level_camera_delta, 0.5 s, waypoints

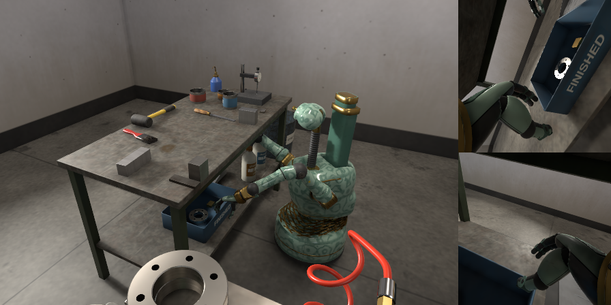R -169 908 1493, -32 85 -42, -86 -8 50, 51, tips 13 8 105, 18 71 106, 3 71 105. L -26 927 1116, -30 93 -22, 85 16 -51, 50, tips 13 -8 104, 18 -70 105, 3 -71 105. Camera 1352, 0 48 88, 100 0 0

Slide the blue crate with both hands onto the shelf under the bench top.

done
